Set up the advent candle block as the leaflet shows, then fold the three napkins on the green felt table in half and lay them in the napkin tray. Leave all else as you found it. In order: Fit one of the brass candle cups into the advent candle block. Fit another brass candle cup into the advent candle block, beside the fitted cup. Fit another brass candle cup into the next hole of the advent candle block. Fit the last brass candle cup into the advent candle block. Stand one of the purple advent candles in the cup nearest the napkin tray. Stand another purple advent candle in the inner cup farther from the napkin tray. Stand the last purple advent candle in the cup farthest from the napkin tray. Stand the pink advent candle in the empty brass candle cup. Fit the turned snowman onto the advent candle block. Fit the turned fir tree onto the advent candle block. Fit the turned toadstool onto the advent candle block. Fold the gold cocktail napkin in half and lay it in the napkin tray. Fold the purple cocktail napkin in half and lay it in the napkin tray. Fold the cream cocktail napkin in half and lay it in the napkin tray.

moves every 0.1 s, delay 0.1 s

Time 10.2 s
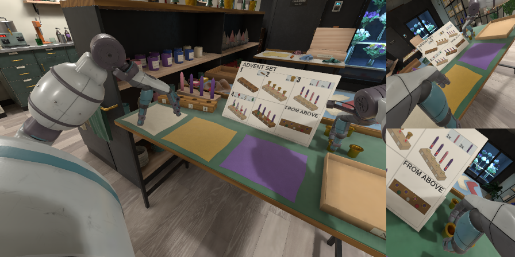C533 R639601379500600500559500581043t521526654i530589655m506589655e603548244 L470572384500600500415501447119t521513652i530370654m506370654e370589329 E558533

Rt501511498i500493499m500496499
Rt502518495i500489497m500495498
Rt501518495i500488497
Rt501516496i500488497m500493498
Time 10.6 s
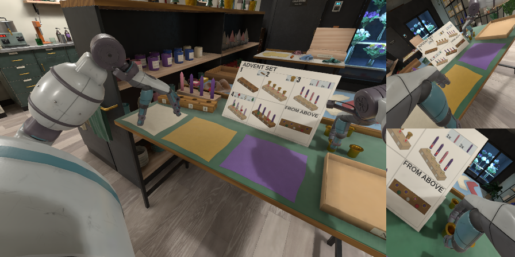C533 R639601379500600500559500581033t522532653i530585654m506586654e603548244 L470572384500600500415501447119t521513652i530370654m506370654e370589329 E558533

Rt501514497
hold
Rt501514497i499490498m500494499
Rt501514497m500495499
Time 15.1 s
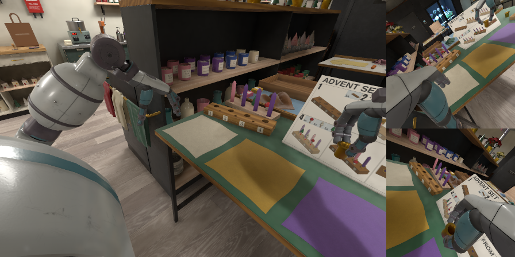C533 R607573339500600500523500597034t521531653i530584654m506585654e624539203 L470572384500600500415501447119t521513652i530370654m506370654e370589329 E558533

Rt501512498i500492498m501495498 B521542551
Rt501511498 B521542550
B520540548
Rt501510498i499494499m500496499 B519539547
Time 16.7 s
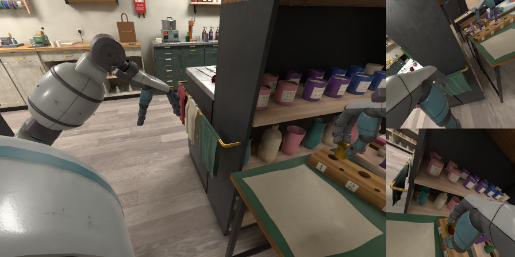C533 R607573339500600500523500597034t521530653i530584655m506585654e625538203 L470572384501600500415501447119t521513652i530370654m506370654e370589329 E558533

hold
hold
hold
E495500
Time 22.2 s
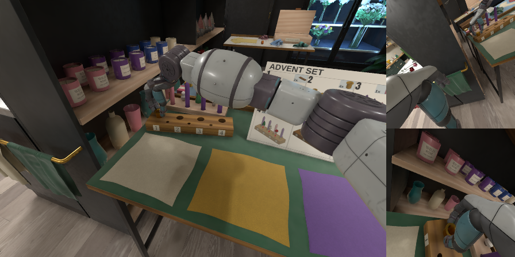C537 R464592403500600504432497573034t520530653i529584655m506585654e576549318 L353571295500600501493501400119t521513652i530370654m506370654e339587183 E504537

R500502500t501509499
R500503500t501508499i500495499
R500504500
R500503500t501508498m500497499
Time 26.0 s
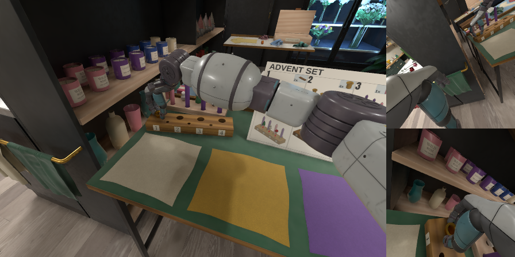C537 R464595403500600504432497573034t522530653i530584655m506585654e576549318 L353571295500600501493501400119t521513652i530370654m506370654e339587183 E504537

R500497500
hold
hold
Rt500509499i499494498m501496499
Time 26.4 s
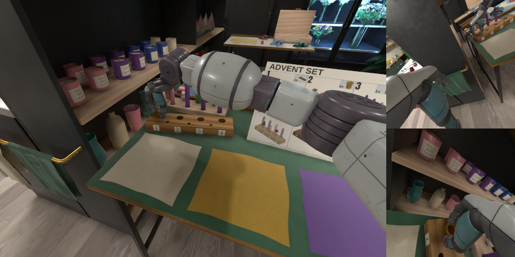C537 R464594403500600504432497573034t522530653i530584655m506585654e576549318 L353571295500600501493501400119t521513652i530370654m506370654e339587183 E504537

Rt500510498
hold
R500500499
R500501499
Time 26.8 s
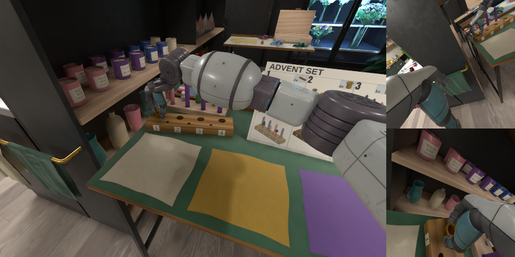C537 R464594403500600504432497573033t522530653i529583654m506584654e576549318 L353571295500600501493501400119t521513652i530370654m506370654e339587183 E504537

R500502500
R500503500i500494499
R500504500
R500504500
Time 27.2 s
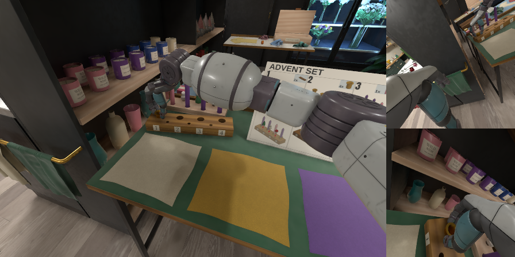C537 R464595403500600504432497573033t522530653i529583654m506584654e576550318 L353571295500600501493501400119t521513652i530370654m506370654e339587183 E504537

R500505500
R500506500
R500508500
R500509500
R500511500
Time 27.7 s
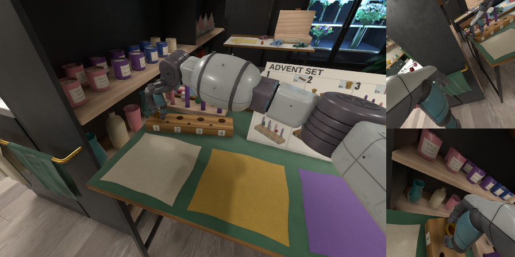C537 R464595404500600504432497573033t521531653i529584654m506585654e576550318 L353571296500600501493501400119t521513652i530370654m506370654e339587183 E504537

R500512500t501510499i500493498
R500513501i500492498m500495499
Rt502511498i500493498
R500514502t502511498
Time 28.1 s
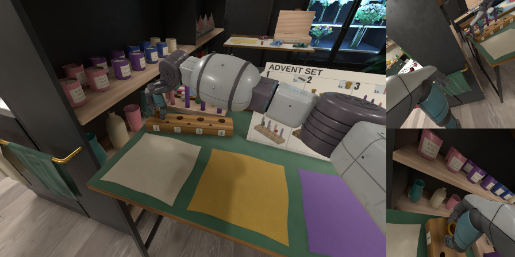C537 R464595403501600503432498573028t520532653i529580653m506582654e575550319 L353571296500600501493501400119t521513652i530370654m506370654e339588183 E504537

Rt502509499i500498500
Rt501507499
Ri500499500m500499500
Rt501505500
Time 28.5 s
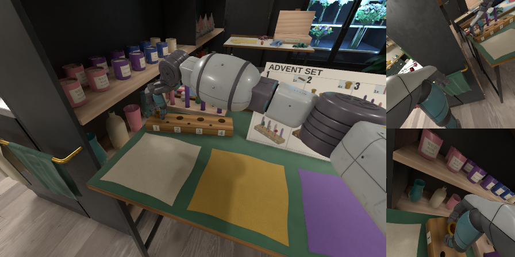C537 R464595403501600503432498573027t520533652i530580654m506582654e575550319 L353571296500600501493501400119t521513652i530370654m506370654e339588183 E504537

R500513502t501503500i500500501
R500512502t501502500m500499500
R500511502i500501500
R500508502t501499501i500502500m499500500
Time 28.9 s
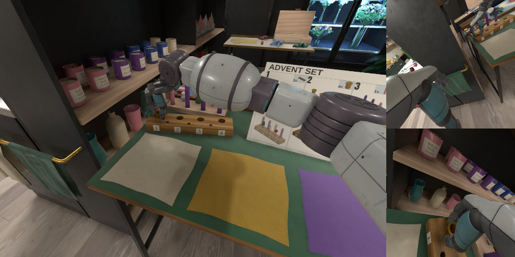C537 R464595403501600503432498573028t520533653i530580655m506582654e575550319 L353571296500600501493501400119t521513652i530370654m506370654e339588183 E504537

R500506502e504500499
R500503502
R501501501t501500500
R501500501m501500500
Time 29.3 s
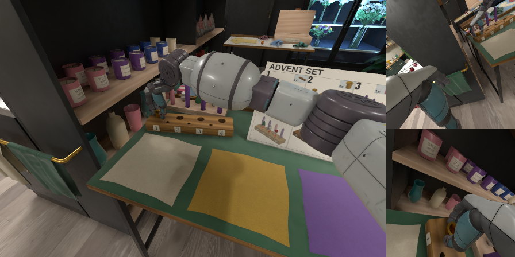C537 R464595403501600503432498573031t521532653i530582655m505583654e576549318 L353571295500600501493501400119t521513652i530370654m506370654e339587183 E504537

R501499501
hold
hold
hold
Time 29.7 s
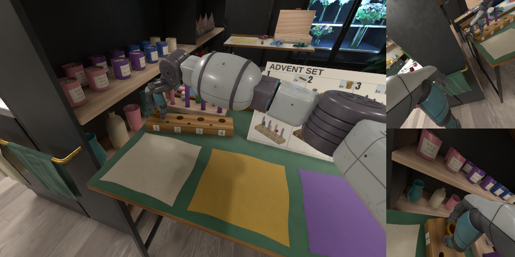C537 R464595403500600504432497573031t521531653i530582655m506583655e576549318 L353571295500600501493501400119t521513652i530370654m506370654e339587183 E504537

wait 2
Rt500499500i500501500m500501500
hold
Rt500498500i500502500m500502500
Rt500498500i500502500m500502500
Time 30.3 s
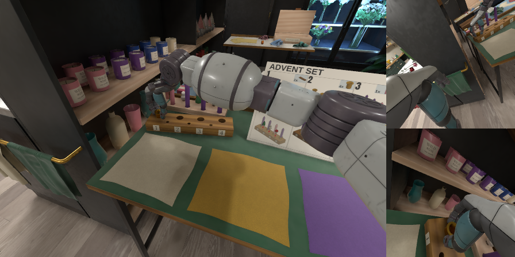C537 R464595403500600504432497573033t521530653i530583655m506584655e576549318 L353571295500600501493501400119t521513652i530370654m506370654e339587183 E504537

Rt500494500i500505500m500506500
Rt500491500i500509500m500509500
Rt500489500i500511500m500510500
Rt500494500
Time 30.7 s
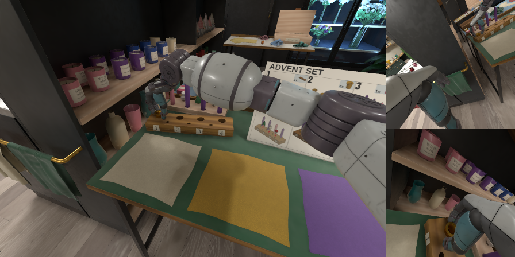C537 R464595403500600504432497573048t521523653i530591655m506592655e576549318 L353571295500600501493501400119t521513652i530370654m506370654e339587183 E504537

hold
Ri500501500
hold
Rt500501500
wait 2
R500496499t501500500
R500492499t500498500i500501500m500501500
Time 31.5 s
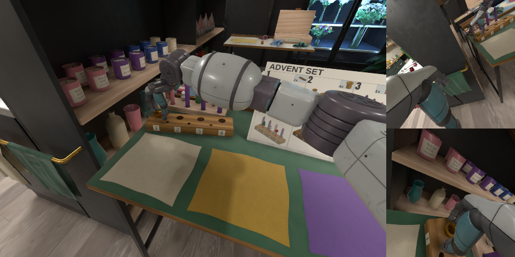C537 R464595403500600504432497573057t521520653i530596655m506596655e576549318 L353571295500600501493501400119t521513652i530370654m506370654e339587183 E504537

R500486499
R500484499m500501500
R500485499t500499500i500501500m500501500
R501490499
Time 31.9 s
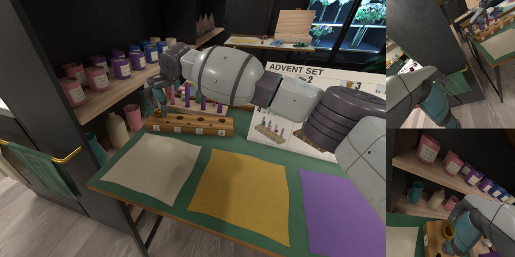C537 R464589403500600504432497573059t521518653i530597655m506597655e576547318 L353571295500600501493501400119t521513652i530370654m506370654e339587183 E504537

hold
hold
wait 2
Rt500502500i500498500m500498500
R500501501499500500500t500506500i500495500m500494500
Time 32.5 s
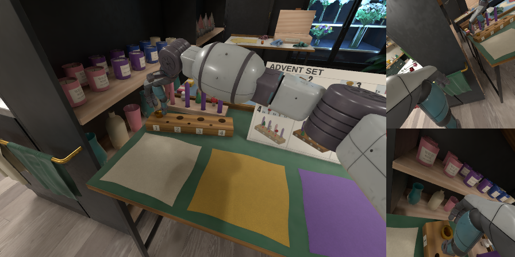C537 R464587403500600504432497573060t521518653i530598655m506598655e577546318 L353571295500600501493501400119t521513652i530370654m506370654e339587183 E504537

R500502502498500500500t500509500i500491500m500491500
R500502502497500500500t500511500i500489500m500489500
R500502502t500511500i500489500m500489500
R500501501498500500500t500510500i500489500m500489500
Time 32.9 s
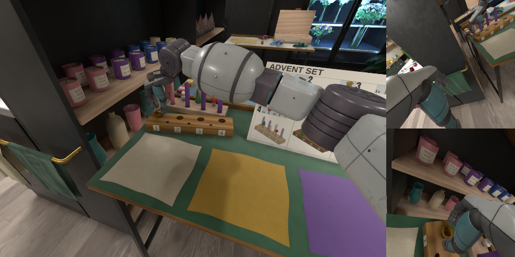C537 R464588403500600502432499573043t521526653i530589655m506589655e576546319 L353571295500600501493501400119t521513652i530370654m506370654e339587183 E504537

Rt500510500i500489500m500489500
Rt500509500i500494500m500494500
Rt500503500i500495500m500496500
Rt500501500i500499500
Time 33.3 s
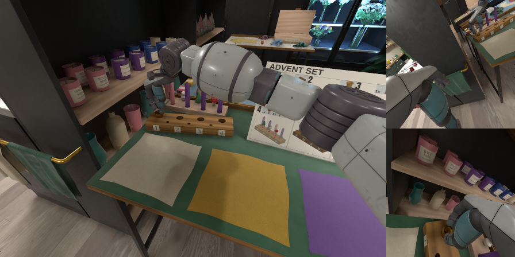C537 R464588403500600500432500573018t521538653i530576655m506576655e575546319 L353571295500600501493501400119t521513652i530370654m506370654e339587183 E504537

Rt500503499i500496499m500497499
Rt500502500i500499500m500499500
Ri500498500m500498500
Rt500504500i500497500m500497500
Rt500502499i500498499m500499499
Rt501508498i500494499m500497499
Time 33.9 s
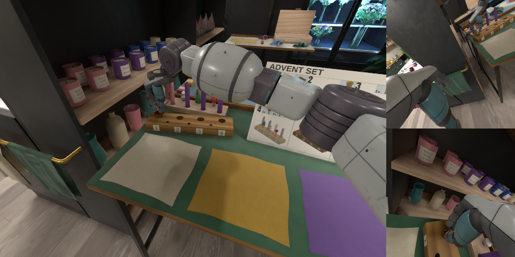C537 R464588403500600500432500573010t521542653i530572655m506572655e575546319 L353571295500600501493501400119t521513652i530370654m506370654e339587183 E504537

Rt500502500i500499500m500499500
Rt500502500i500499500m500499500
Rt500507498i500496498m500497499
Rt499498500i500501500m500501500
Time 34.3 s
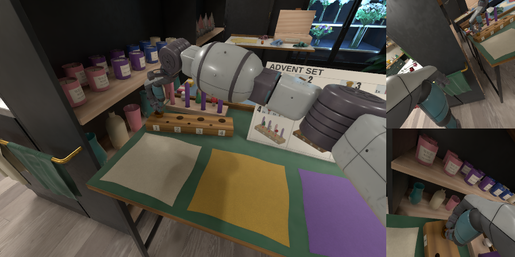C537 R464588403500600500432500573003t522546653i530569654m506570654e575546319 L353571295500600501493501400119t521513652i530370654m506370654e339587183 E504537

Rt500501500i500499500m500499500
Rt500504499i500497500m500499500
Rt501507498i500495499
Rt500497502i500503501m500501501
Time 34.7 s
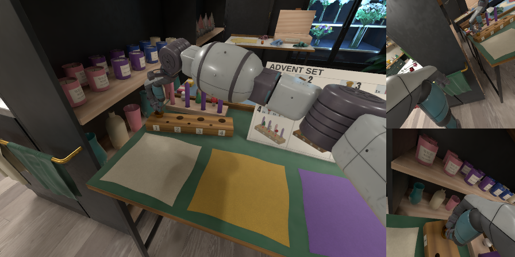C537 R464588403500600500432500573000t522549652i530567654m506569654e575546319 L353571295500600501493501400119t521513652i530370654m506370654e339587183 E504537

Rt500495502
hold
R500501500
R500502500
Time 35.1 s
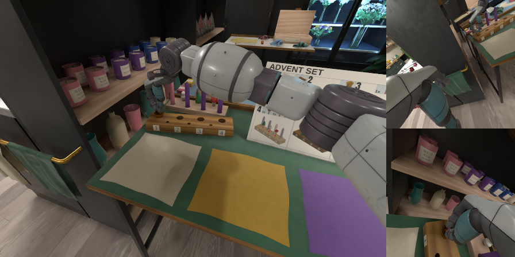C537 R464588403500600500432500573003t522546653i530570655m506570655e575546319 L353571295500600501493501400119t521513652i530370654m506370654e339587183 E504537

R500503500
R500504500
R500505500
R500505500
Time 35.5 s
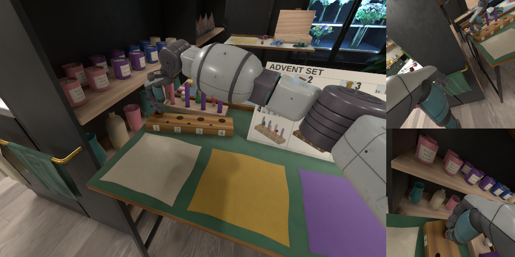C537 R464589403500600500432500573004t522546653i530570655m506570655e575547319 L353571295500600501493501400119t521513652i530370654m506370654e339587183 E504537

R500505500
R500505500
R500506500
Re501499500
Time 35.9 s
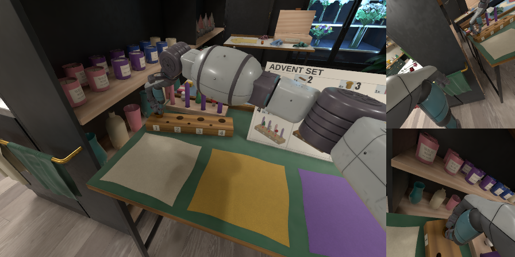C537 R464591403500600500432500573004t522546653i530570654m506570655e575548319 L353571295500600501493501400119t521513652i530370654m506370654e339587183 E504537

R500507501
hold
hold
R501508500
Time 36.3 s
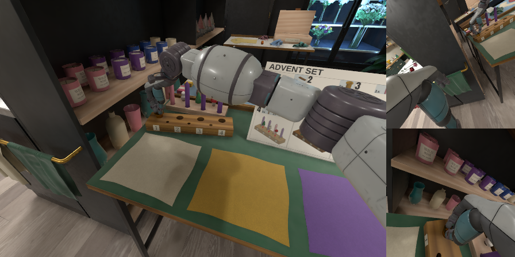C537 R464590404499600500432499573004t521545653i530569654m506570655e575547319 L353570295500600501493501400119t521513652i530370654m506370654e339587183 E504537

Ri500502501
R501510500
R500511501m499500499
R500513501t500501499
R501514501
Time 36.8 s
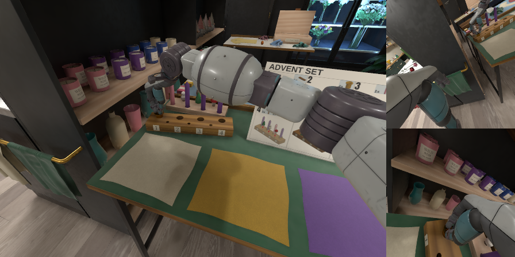C537 R464591404499600501432499573004t521545653i530569654m506570654e575547319 L353570296500600501493501400119t521513652i530370654m506370654e339587183 E504537

R501515501
R501516501i500503501m501500501
Rt501502500
Rt501503500i501504501
hold
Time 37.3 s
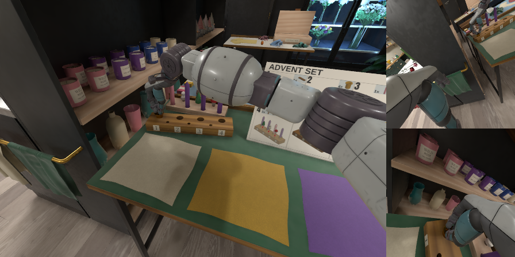C537 R464591404498600501432498573005t521544653i530569654m506570654e575548319 L353570296500600501493501400119t521513652i530370654m506370654e339588183 E504537

hold
Rt501503500i500504501
hold
R500513501i500504501m499501500
R500503501
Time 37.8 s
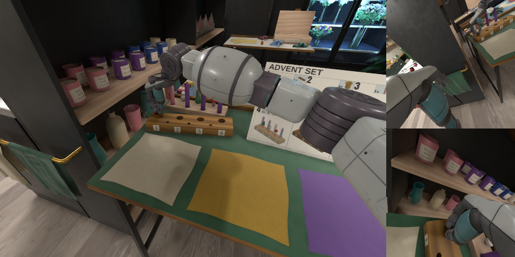C537 R464591404499600501432499573004t521545654i530570654m506570655e575548319 L353570296500600501493501400119t521513652i530370654m506370654e339587183 E504537

R500492501t502501499i500506501m499503500
R500479500t501500499i500506501m500502500
R503469497t500498500i500501500e502481501
R511470489500502500500t499494500i500501500m501503500
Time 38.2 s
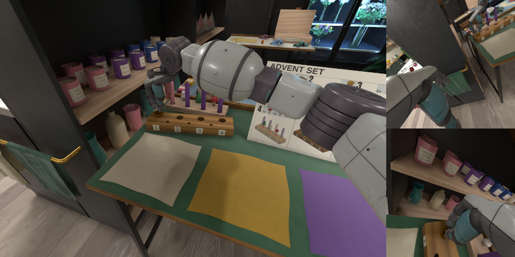C537 R464585403500600500432500573007t522546653i530576655m505572655e575546318 L353570295500600500493500400119t521513652i530370654m506370654e339587182 E504537

R522475481500505500500t499496500i500499499m500502500
R533483471500508500500t500494500i500503500m500505500
R541485466500509500500t500498500i500501500m500501500e551491484
R544489462500509500500t500495500i500504500m500504500e551492482
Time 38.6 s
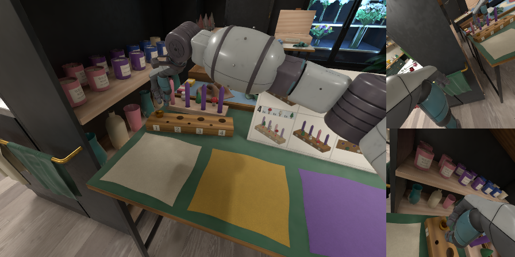C537 R474576394500600501438499578015t521541653i530576655m506576654e585540316 L353571295500600501493501400119t521513652i530370654m506370654e339587182 E504537

R543492463499509500500t500493500i500506500m500506500e549494480
R540498465498509500500t500490500i500509500m500510500
R538500470499508500500t500489500i500510500m500511500
R538501472499508499500t500489500i500511500m500511500
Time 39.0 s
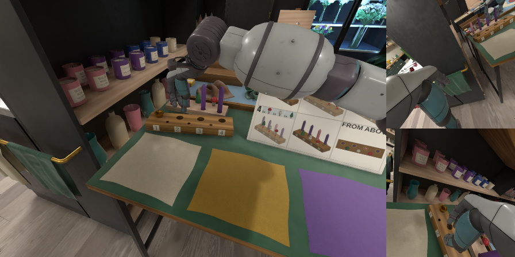C537 R491573380499600501448499586031t521532653i530584655m506584654e605538308 L353570295500600501493501400119t521513652i530370654m506370654e339587183 E504537

R540501473499508499500t500489500i500511500m500511500e536498478
R541500474498508500500t500489500i500511500m500511500e536497476
R542500475499508500500t500492500e536499474
R543500477499508500500e534499473
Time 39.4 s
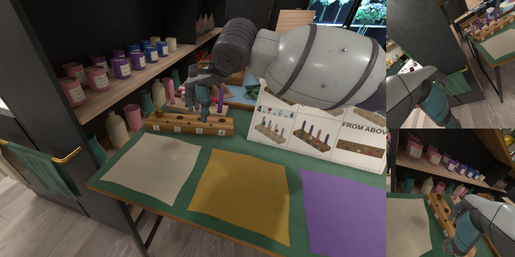C537 R507573369499600501458499591058t521519653i530597655m506598655e620538299 L353570295500600501493501400119t521513652i530370654m506370654e339587183 E504537

R544501478499508499500e534499471
R545500478499508499500e532499470
R545501478499508500500e533500467
R545501479499508500500e533500465
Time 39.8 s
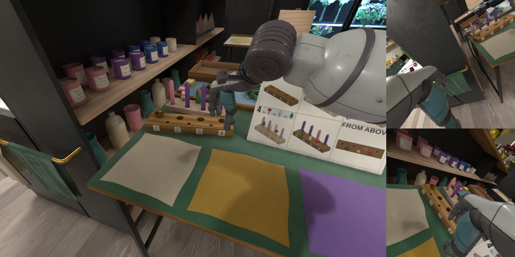C537 R525573359500600501469499595063t521516653i530599655m505600655e635538287 L353571295500600501493501400119t521513652i530370654m506370654e339587183 E504537

R545500480499508500500e531499464
R545500481499508499500e530499463
R546501481499508499500e529500461
R546500481499507500500e528498458
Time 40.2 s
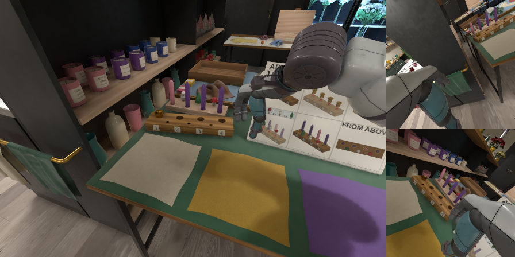C537 R543574351500600500480500598063t521516653i530599655m505600655e647538272 L353571295500600501493501400119t521513652i530370654m506370654e339587183 E504537

R545500481500507500500
R545499481500507500500
R544500480499508499500
R544500480499508499500
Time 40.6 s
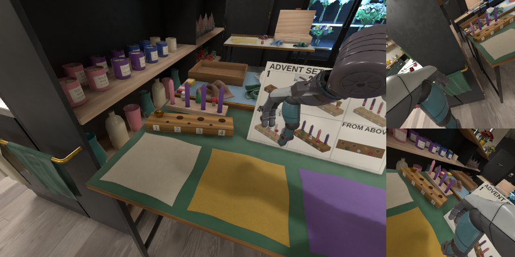C537 R562573343499600501490499599063t521516653i530600655m505600655e658538254 L353570295500600501493501400119t521513652i530370654m506370654e339587183 E504537

R545501480499507500500
R546500480500507500500e516496451
R547500481500507500500e514494450
R547500481500508500500
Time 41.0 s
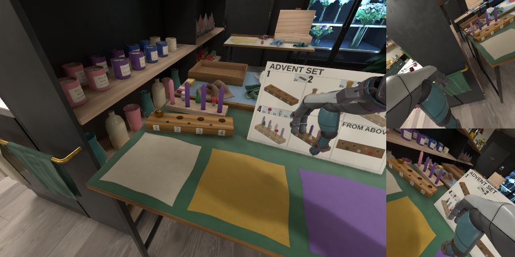C537 R580573334500600501500499600063t521516653i530600655m506600655e665538235 L353570295500600501493501400119t521513652i530370654m506370654e339587183 E504537

R546501481499508500500
R547501482499507499500
R547500483500507499500
R547500484500507500500
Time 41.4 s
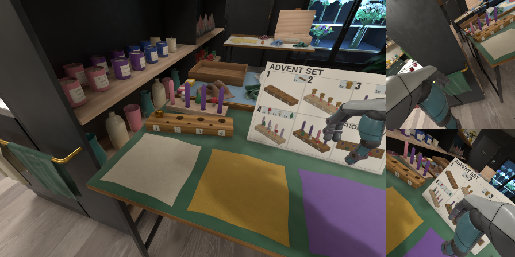C537 R599574327500600500511500599063t521516653i530600655m506600655e669537215 L353571295500600501493501400119t521513652i530370654m506370654e339588183 E504537

R547500485500507500500
R547500487500507500500
R547500488500506500500
R546500489500506500500e498498468
